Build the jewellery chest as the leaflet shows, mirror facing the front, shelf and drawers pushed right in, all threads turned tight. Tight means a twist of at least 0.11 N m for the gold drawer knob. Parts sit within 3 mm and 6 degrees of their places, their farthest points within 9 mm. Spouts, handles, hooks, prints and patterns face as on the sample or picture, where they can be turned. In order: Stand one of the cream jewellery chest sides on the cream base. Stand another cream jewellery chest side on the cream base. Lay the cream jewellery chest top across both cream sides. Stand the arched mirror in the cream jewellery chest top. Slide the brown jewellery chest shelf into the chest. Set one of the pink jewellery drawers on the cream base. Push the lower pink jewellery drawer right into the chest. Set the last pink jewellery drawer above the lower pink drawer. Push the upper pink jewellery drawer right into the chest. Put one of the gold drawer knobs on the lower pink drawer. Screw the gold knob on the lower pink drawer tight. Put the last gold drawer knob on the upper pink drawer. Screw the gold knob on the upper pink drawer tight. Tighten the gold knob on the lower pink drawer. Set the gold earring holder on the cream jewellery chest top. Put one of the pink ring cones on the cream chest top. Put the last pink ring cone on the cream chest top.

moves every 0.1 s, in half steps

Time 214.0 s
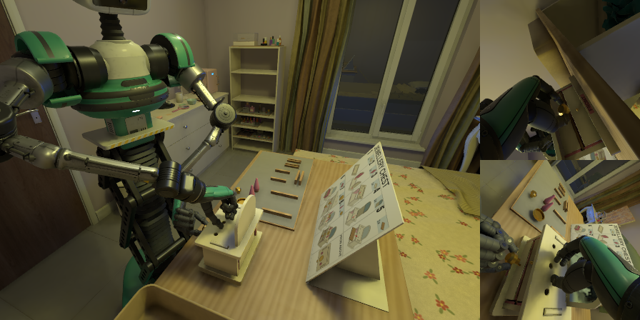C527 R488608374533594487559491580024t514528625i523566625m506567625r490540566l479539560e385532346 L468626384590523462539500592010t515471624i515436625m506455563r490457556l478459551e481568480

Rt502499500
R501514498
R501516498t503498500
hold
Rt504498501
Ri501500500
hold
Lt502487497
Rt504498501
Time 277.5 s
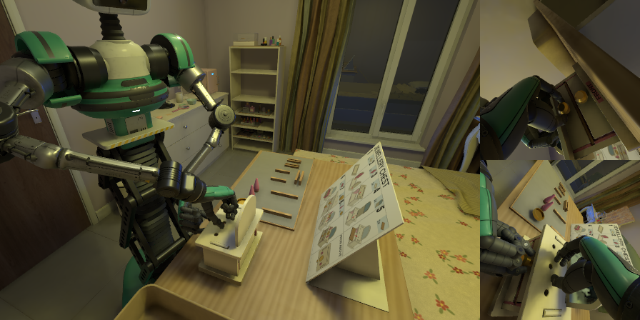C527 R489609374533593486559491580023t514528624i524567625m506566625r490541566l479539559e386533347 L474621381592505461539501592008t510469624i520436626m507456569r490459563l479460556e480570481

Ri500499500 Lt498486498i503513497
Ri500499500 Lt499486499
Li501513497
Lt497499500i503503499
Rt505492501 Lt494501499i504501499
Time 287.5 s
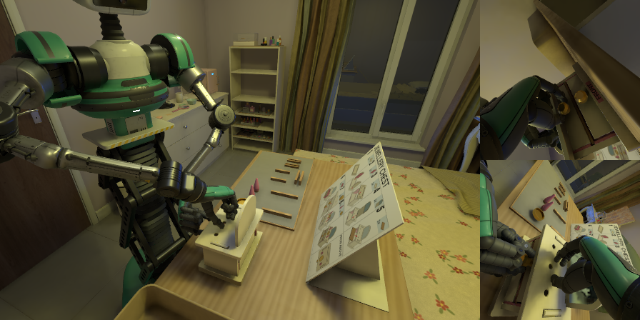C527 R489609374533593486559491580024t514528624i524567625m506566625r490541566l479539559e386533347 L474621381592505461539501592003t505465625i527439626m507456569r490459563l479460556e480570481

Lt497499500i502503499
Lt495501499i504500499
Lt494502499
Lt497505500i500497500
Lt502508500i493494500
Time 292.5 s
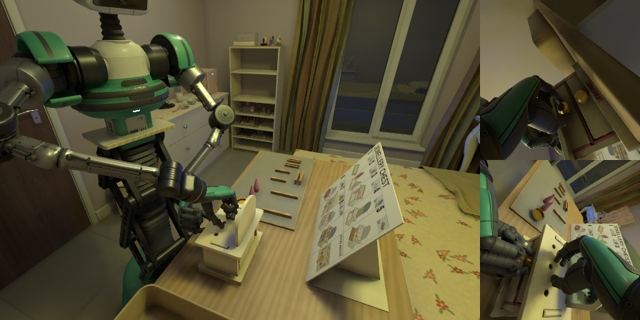C527 R489609374533593486559491580024t514527624i523566625m506566625r490541566l479539559e386533347 L475621381592505461539501592010t515470624i516435625m507456569r490459563l479460556e480570481

Li502511498
Lt498490497i503511497
Lt497489498i504511497
Lt497488498i504511497
Lt497487498i504512497
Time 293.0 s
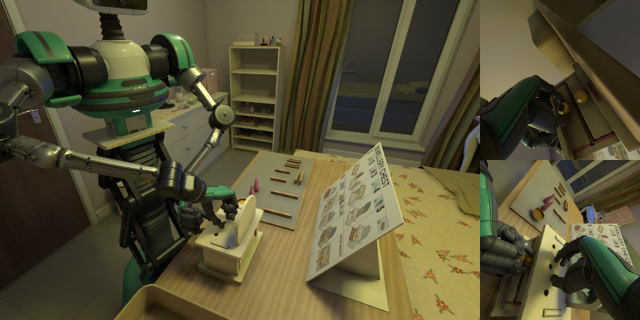C527 R489609374533593486559491580023t514528624i523566625m506566625r490541566l479539559e386533347 L475621381592505461539501592008t510469625i520436626m507456569r490459563l479460556e480570481

Lt498486498i503513497
Lt499486498i502513497
Lt500487498i500513496
Lt497498500i503503499
Lt495501499i504501499
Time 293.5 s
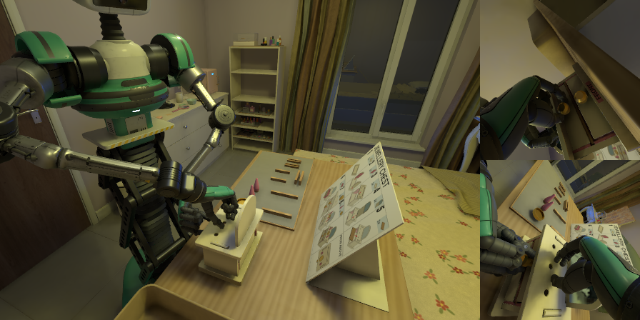C527 R489609374533593486559491580023t514528624i523566625m506566625r490541566l479539559e386533347 L474621381592505461539501592003t504465625i528439626m507456569r490459563l479460556e480570481

Lt494502499i504500499
Rt506492502 Lt496504499i501498499
Lt501507500i494494500
Lt507509500i488492501
Lt511508500i487494500
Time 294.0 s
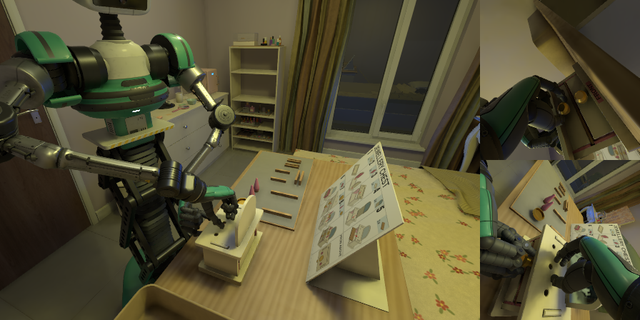C527 R489609374533593486559491580023t514528624i523566625m506566625r490541566l479539559e386533347 L475621381592505461539501592011t506471625i525433625m507456569r490459563l479460556e480570481

Lt509502500i490499500
Lt505495499i496506499
Lt502489498i499512498
Lt501488498i501513498
Rt506492501 Lt499490498i502511498
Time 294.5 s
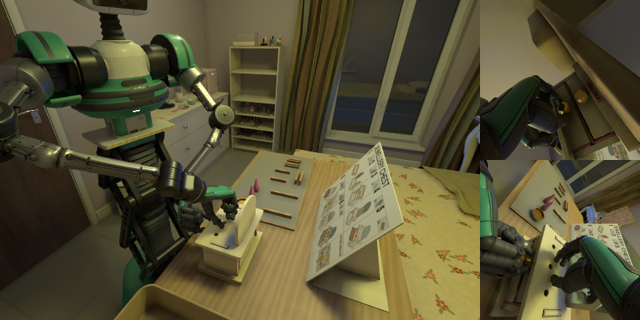C527 R489609374533593486559491580023t514528624i523566625m506566625r490541566l479539559e386533347 L475621381592505461539501592010t515470624i515435625m507456569r490459563l479460556e480570481

Lt498490497
Lt497489497i504511497
Lt497488498i505511497
Lt497488498i505512497
Lt498487498i504512497
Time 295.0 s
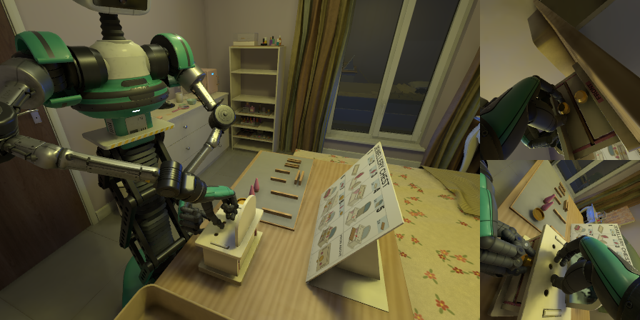C527 R489609374533593486559491580023t514528624i523566625m506566625r490541566l479539559e386533347 L475621381592505461539501592007t509468625i521436626m507456569r490459563l479460556e480570481

Lt498487498i502513497
Lt500487498i501513496
Lt501488498i499513496
Lt496499500i503502499
Lt494502500i504499500
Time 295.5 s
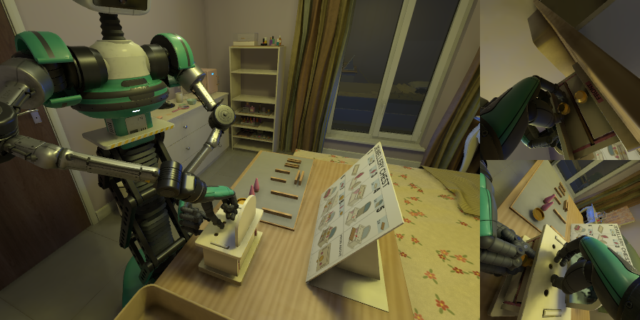C527 R489609374533593486559491580023t514528624i523566625m506566625r490541566l479539559e386533347 L474621381592505461539501592002t504465625i528439626m507456569r490459563l479460556e480570481

Lt495503500i503498500
Lt499506499i497495500
Rt506492502 Lt505509499i491493500
Lt510510499i486494499
Lt510505500i488498500
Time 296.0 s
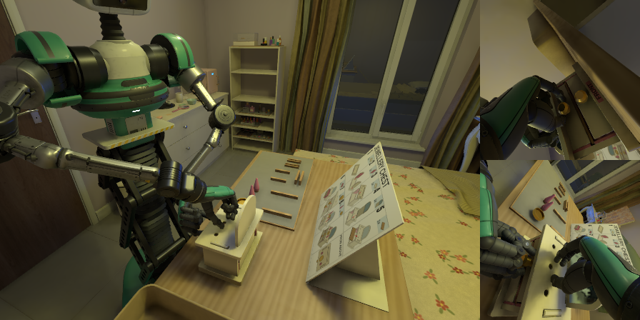C527 R489609374533593486559491580024t514528624i523566625m506566625r490541566l479539559e386533347 L475621381592505461539501592013t508472625i522432626m507456569r490459563l479460556e480570481

Lt507498499i494503499
Lt503491499i499509499
Lt502488498i501512498
Lt499489498i501511498
Lt498490497i502511497
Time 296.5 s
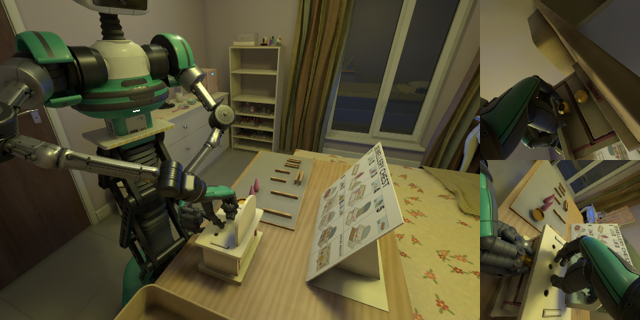C527 R489609374533593486559491580024t514528624i523566625m506566625r490541566l479539559e386533347 L475621381592505461539501592009t514470624i516436625m507456569r490459563l479460556e480570481

Lt498489497i503511497
Lt497489498i504511497
Lt497488498i505511497
Lt497487498i504512497
Lt498486498i503513497
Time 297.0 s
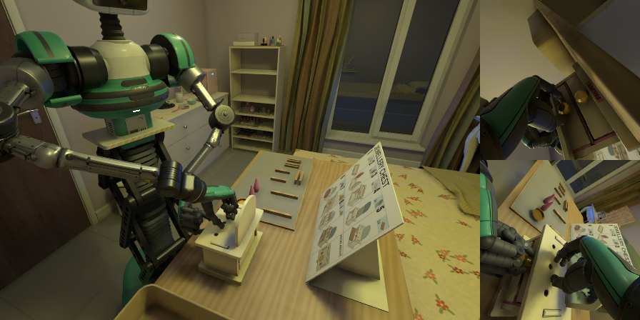C527 R489609374533593486559491580023t514528624i523566625m506566625r490541566l479539559e386533347 L475621381592505461539501592007t508468625i522436626m507456569r490459563l479460556e480570481

Lt499486498i501514497
Li500514496
Lt497498500i503503499
Lt495501500i504500499
Lt494502499i503499499
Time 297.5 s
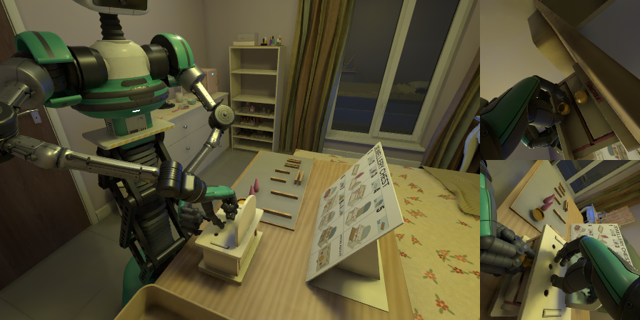C527 R489609374533593486559491580023t514528624i523566625m506566625r490541566l479539559e386533347 L474621381592505461539501592002t504465625i529439626m507456569r490459563l479460556e480570481

Lt497505499i500497499
Lt502508499i493494500
Lt508509499i488493500
Rt506492501 L502500499t511508500i487495500
Lt509501500i492500500
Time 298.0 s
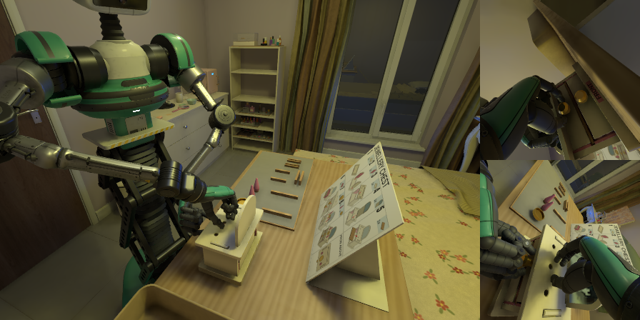C527 R489609374533593486559491580023t514528624i523566625m506566625r490541566l479539559e386533347 L475621381592505461539501592014t511473624i519432625m507456569r490459563l479460556e480570481

Lt505494499i497507499
Lt502488498i500512498
Lt499488498i501512498
Lt498489498
Li503511497
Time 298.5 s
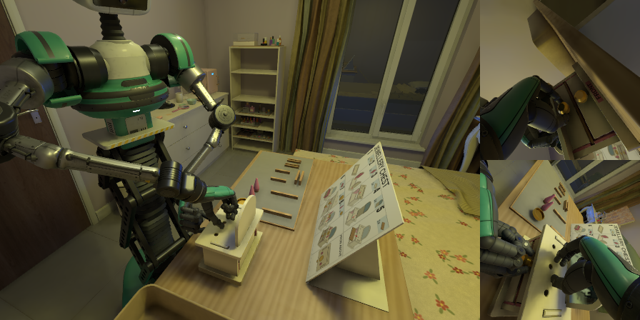C527 R489609374533593486559491580024t514527624i523566625m506566625r490541566l479539559e386533347 L475621381592505461539501592010t514470625i516435625m507456569r490459563l479460556e480570481

Lt497489497i504511497
Lt496488498i504512497
Lt496487498i504512497
Rt506493502 Lt497487498i503513497
Ri501500500 Lt499486498i502513497
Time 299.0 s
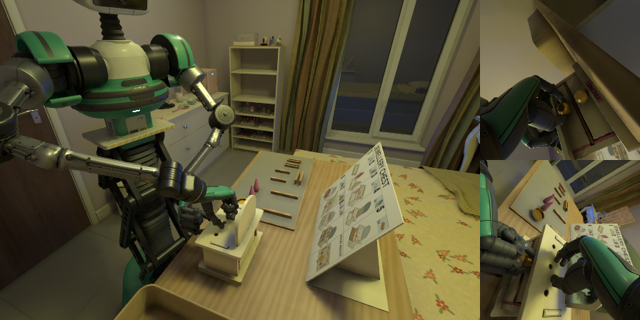C527 R489609374533593486559491580024t514527624i523566625m506566625r490541566l479539559e386533347 L475621381592505461539501592006t506467625i523437626m507456569r490459563l479460556e480570481

Li501513496
Lt497498500i503504499
Lt495500499i503502499
Ri499500500 Lt494502499i504499499
Lt495503499i501498499
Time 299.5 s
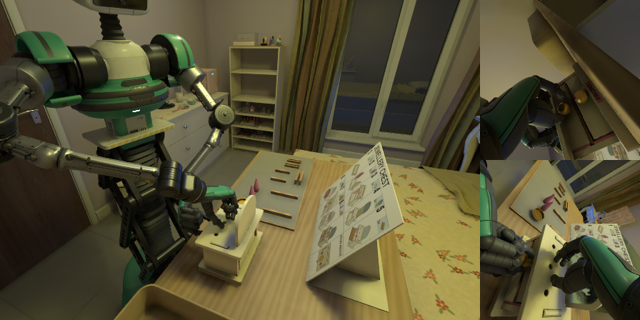C527 R489609374533593486559491580023t514528624i524566625m506566625r490541566l479539559e386533347 L474621381592505461539501592003t504465625i530439626m507456569r490459563l479460556e480570481

Lt500507500i496495500
Lt506509500i490493501
Lt511509500i487494500
Lt510504500i490498500
Lt506496499i495504499
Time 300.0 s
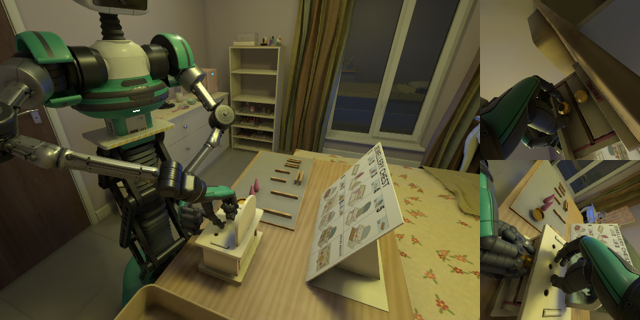C527 R489609374533593486559491580023t514528624i523566625m506566625r490541566l479539559e386533347 L475621381592505461539501592015t513474625i517431625m507456569r490459563l479460556e480570481

Lt502490498i498510498
Lt501487498i500513498
Lt498489498i501511498
Li503511498
Lt498489497i504511497
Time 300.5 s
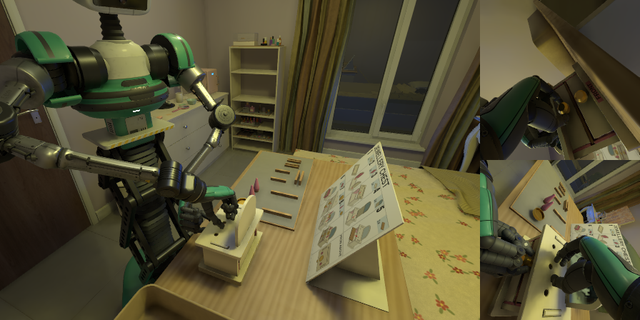C527 R489609374533593486559491580023t514528624i523566625m506566625r490541566l479539559e386533347 L475621381592505461539501592009t514470625i515436625m507456569r490459563l479460556e480570481

Rt506492502 Lt497488497i504511497
Lt497488498i504512497
Lt497487498i504512497
Lt498486498i503513497
Lt499486498i501513497
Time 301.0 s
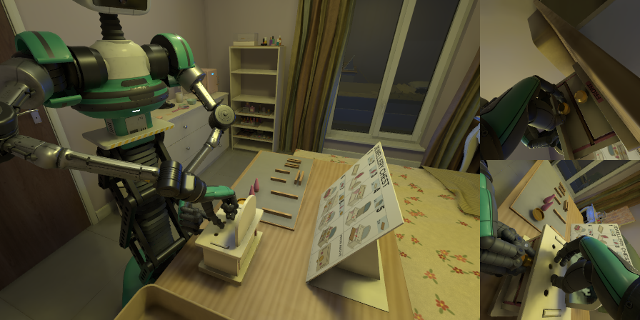C527 R489608374533593486559491580023t514528625i523566625m506566625r490541566l479539559e386533347 L475621381592505461539501592005t506467625i524438626m507456569r490459563l479460556e480570481

Rt506492501 Li500513496
Lt496499500i503503499
Lt494502499i504500499
Lt494503499i503499499
Lt498505499i499496499
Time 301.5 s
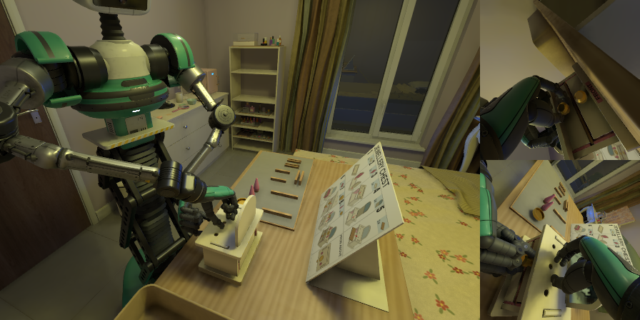C527 R489609374533593486559491580023t514528624i523566625m506566625r490541566l479539559e386533347 L474621381592505461539501592003t503465625i531439625m507456569r490459563l479460556e480570481

Lt503508499i492493500
Lt509509500i487493501
L502500499t510507500i487496500
Lt508500500i493502500
Lt504492499i498509499
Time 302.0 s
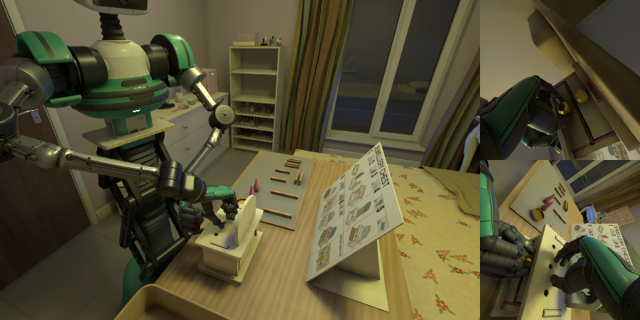C527 R489609374533593486559491580024t514528624i523566625m506566625r490541566l479539559e386533347 L475621381592505461539501592015t513474624i517431625m507456569r490459563l479460556e480570481

Lt502488498i501513498
Lt499489498i501512498
Li502510497
Lt498489498i503510497
Lt497489497i504511496
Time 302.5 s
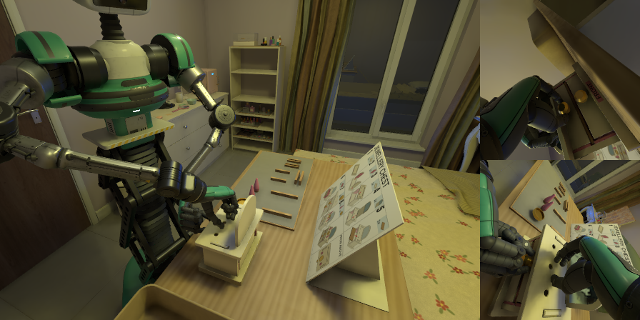C527 R489609374533593486559491580024t514528624i523566625m506566625r490541566l479539559e386533347 L475621381592505461539501592009t514470625i516436626m507456569r490459563l479460556e480570481

Lt497488498i504511497
Lt497487498i504512497
Lt498487498i503513497
Lt499487498i502513497
Lt500487498i500513496
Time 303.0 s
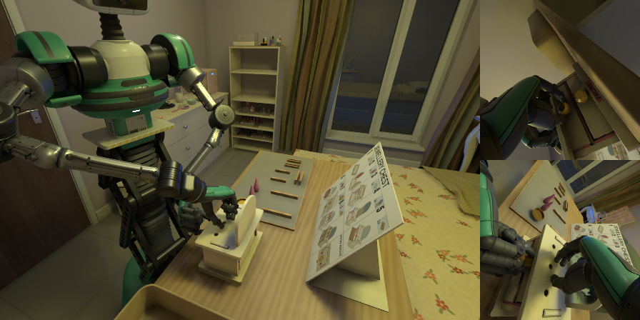C527 R489609374533593486559491580024t514528624i523566625m506566625r490541566l479539559e386533347 L475621381592505461539501592005t506466625i525438626m507456569r490459563l479460556e480570481

Rt506492502 Lt496498500i502504499
Lt495501499i504501499
Lt493502499i504500499
Lt496504499i501498499
Lt501507499i494494500
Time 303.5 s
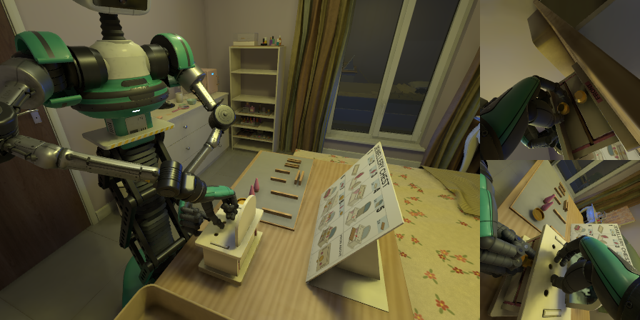C527 R489609374533593486559491580023t514528624i523566625m506566625r490541566l479539559e386533347 L475621381592505461539501592003t503465625i531439625m507456569r490459563l479460556e480570481

Lt507509499i488493500
Lt511509500i487494500
Lt509503500i491499500
Lt505495499i496506499
Lt502489498i499512498
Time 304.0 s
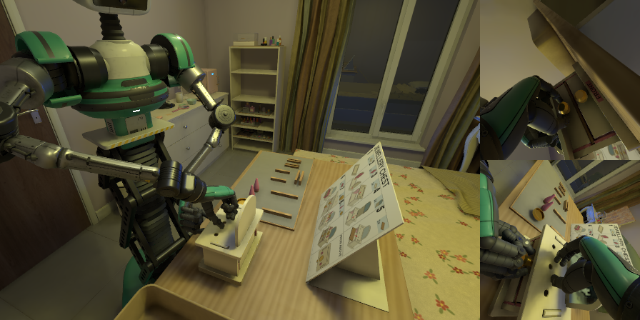C527 R489609374533593486559491580023t514528624i523566625m506566625r490541566l479539559e386533347 L475621381592505461539501592013t515473624i516433625m507456569r490459563l479460556e480570481

Lt501487498i501512498
Lt499489498i502511498
Lt498490498i503510498
Lt497489497i503511497
Lt497488498i504511497
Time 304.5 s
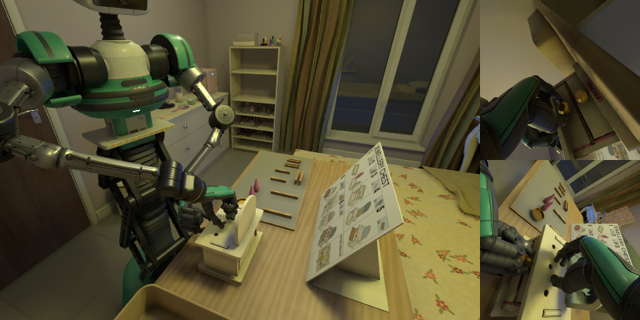C527 R489609374533593486559491580023t514528624i523566625m506566625r490541566l479539559e386533347 L475621381592505461539501592009t512470624i517436625m507456569r490459563l479460556e480570481

Rt506492501 Lt497488498i505512497
Lt497487498i504513497
Lt498487498i503513497
Lt500487498i501513496
Li499513496
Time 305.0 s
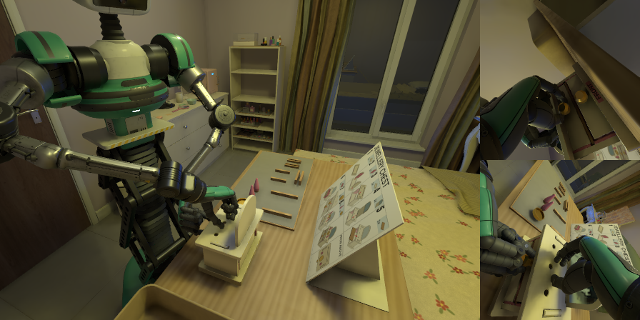C527 R489609374533593486559491580023t514528624i523566625m506566625r490541566l479539559e386533347 L475621381592505461539501592003t505465624i527439626m507456569r490459563l479460556e480570481

Lt496500500i503502500
Lt493502500i504500500
Lt494503500i502499500
Lt499507499i497495499
Lt505509499i491493499
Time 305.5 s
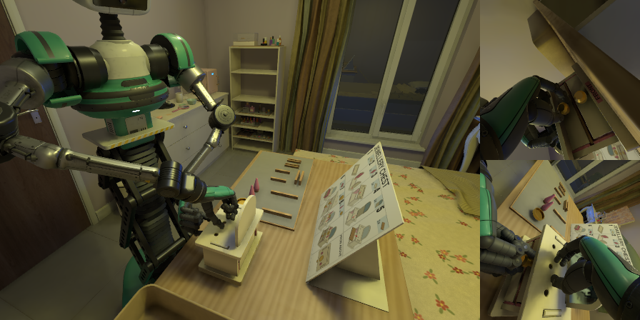C527 R489609374533593486559491580024t514528624i523566625m506566625r490541566l479539559e386533347 L474621381592505461539501592003t503465625i530438626m507456569r490459563l479460556e480570481

Lt510510500i487493500
Lt510505500i489497500
Rt506493502 Lt507498499i494503499
Lt503491498i498510498
Lt501488498i500513498
